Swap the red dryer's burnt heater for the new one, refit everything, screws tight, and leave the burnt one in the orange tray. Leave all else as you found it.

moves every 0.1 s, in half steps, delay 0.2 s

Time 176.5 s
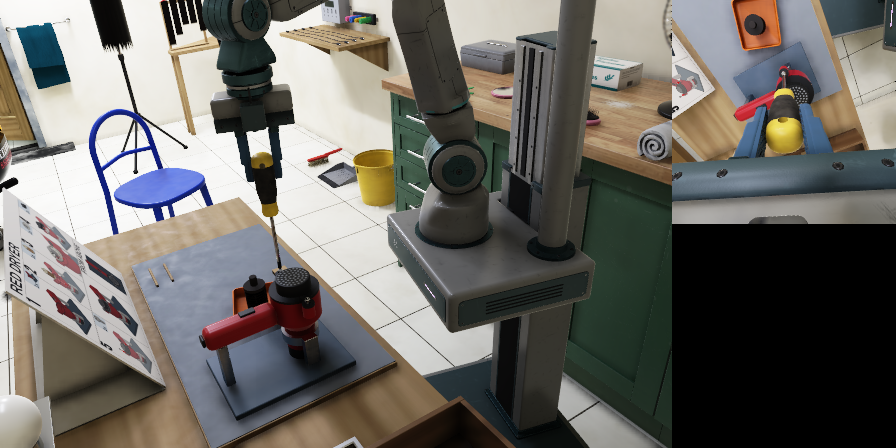C528 R467580439500600500597500524031e528516502

R498498500500374500500
R498500500500376500500
R498500498500384500500
R500508500500424500500
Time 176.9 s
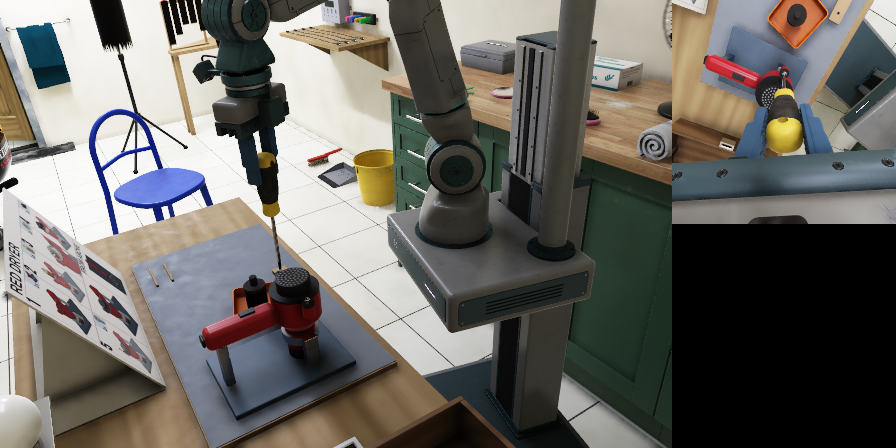C528 R466580439500600500542500591031e526517503

R500514500500478500500
R502512500500544500500
R500508500500594500500
R502508500500622500500
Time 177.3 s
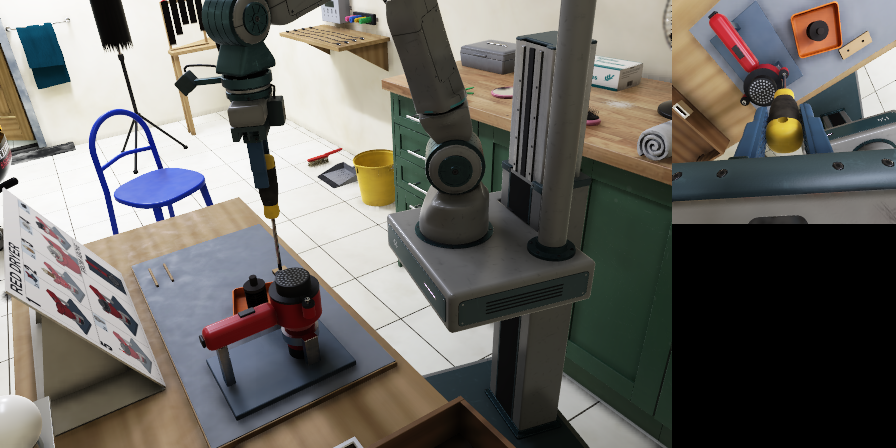C528 R466582439500600500503500600031e525517504

R502506500498628500500
R502508500498628500500
R502508498498626500500
R502508498500628500500
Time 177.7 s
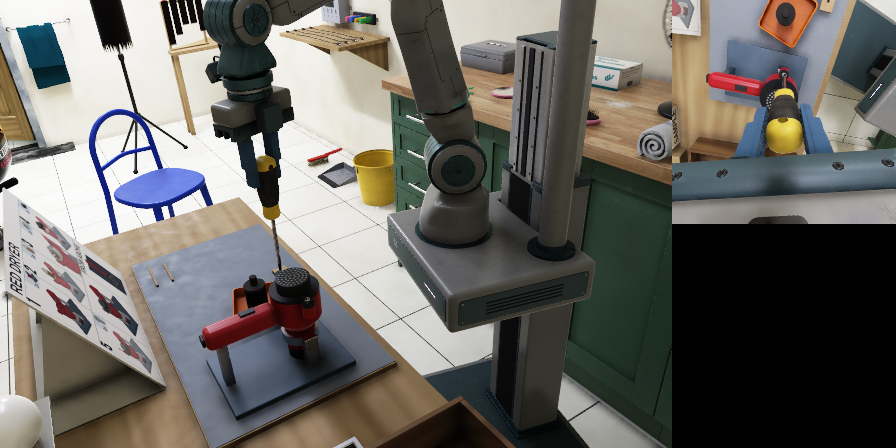C528 R467582439500600500583500555031e528516502

R502508498498628500500
R500508498498628500500
R501508496498628500500
R501508496498628500500
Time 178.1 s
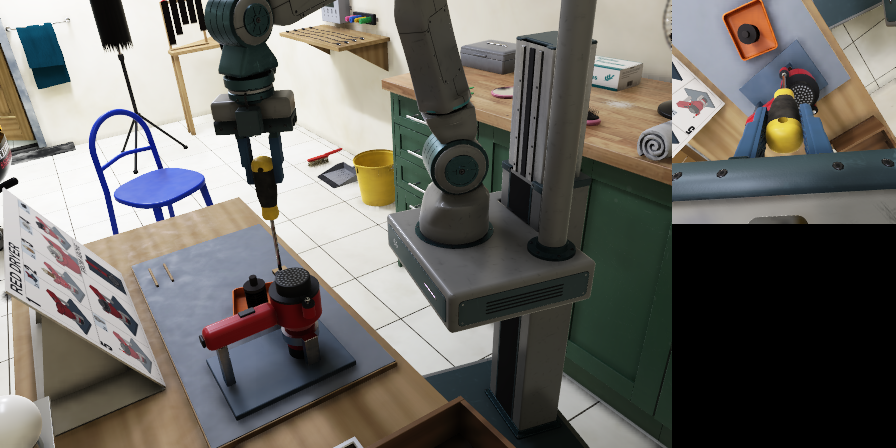C528 R467582439500600500598500480031e529516501

R501508496498628500500
R501508496498628502500
R501508496498626500500
R499508496498626500500
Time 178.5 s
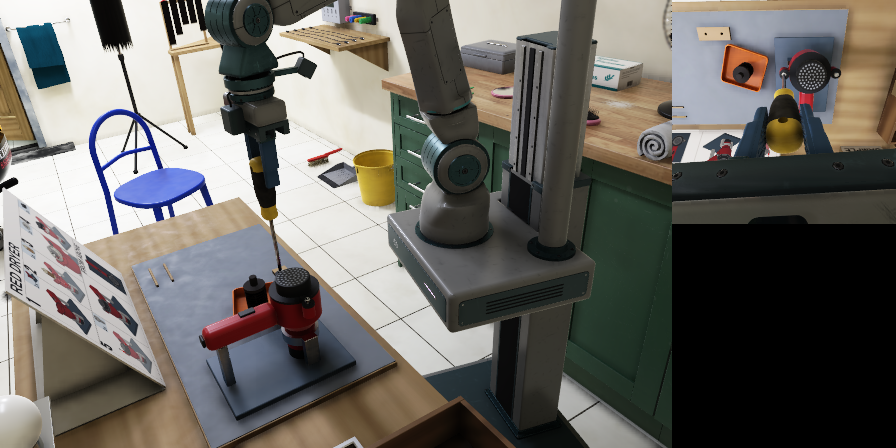C528 R467582439500600500535501406031e530516499

R499508496498628500500
R499508496498628502500
R498508498498628502500
R496508497498628502500e498500502
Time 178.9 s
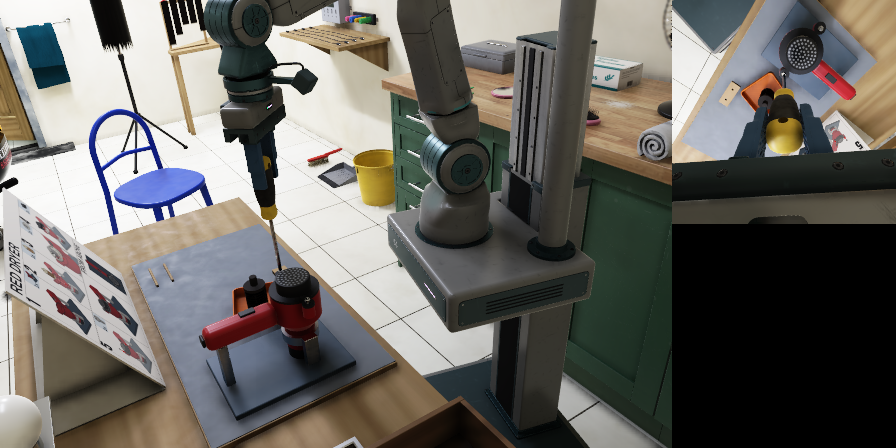C528 R467582438500600501459501409031e530516499

R496508499498628500500
R496508499498628502500
R498508500498620502500
R498508498500578502500
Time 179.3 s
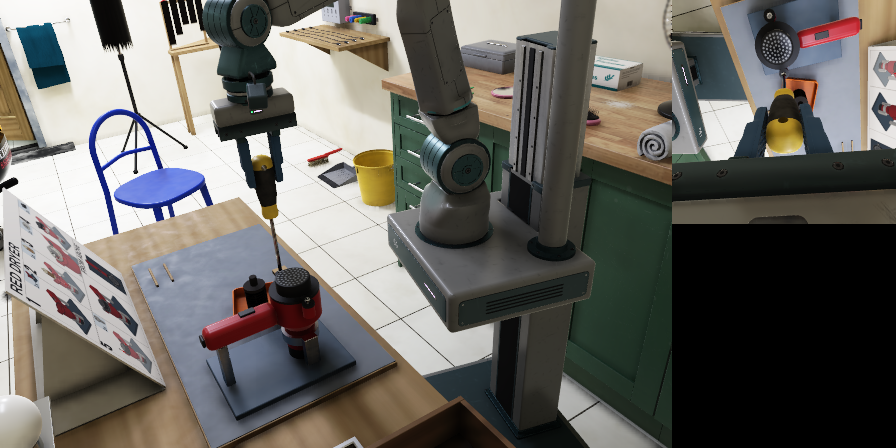C528 R467582438500600500401500486031e530516498

hold
R498508500498506500500
R498508500498502500500
R498506500
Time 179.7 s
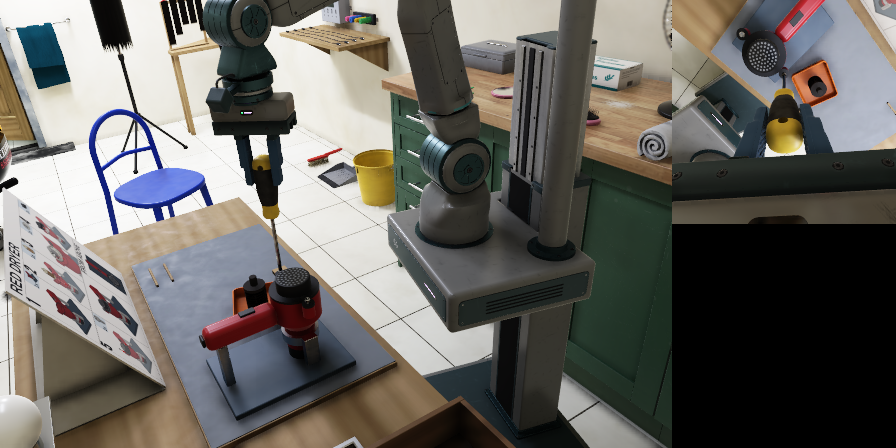C528 R467582438500600501402500520031e530516498

R498498498
R500490500498494500500
R500490500498452500500
R502494500498404500500
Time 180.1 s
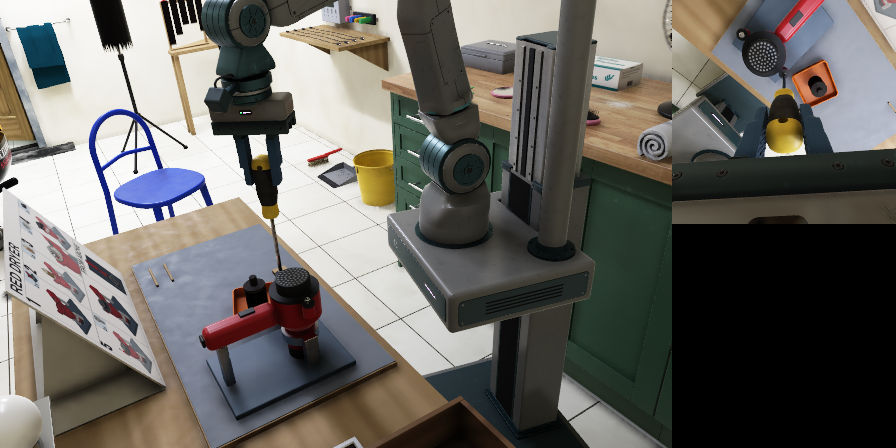C528 R466581438500600500402500519031e530516498

R502498500500380500500
R500498500500376500500
R502498500500374500500
R502500500500374498500
